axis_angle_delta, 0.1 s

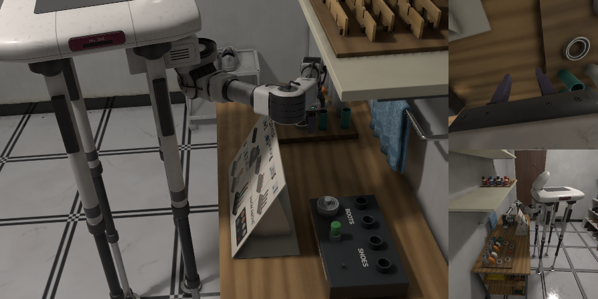R 611 -6 117, 0 0 -100, 21 98 0, 50. Base. Camera 47 -1393 1091, 15 80 -58, 97 -23 -7

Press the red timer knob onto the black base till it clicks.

position: 0.0 5.6 -0.3; rotation: 0.72 -0.60 0.35 0.2
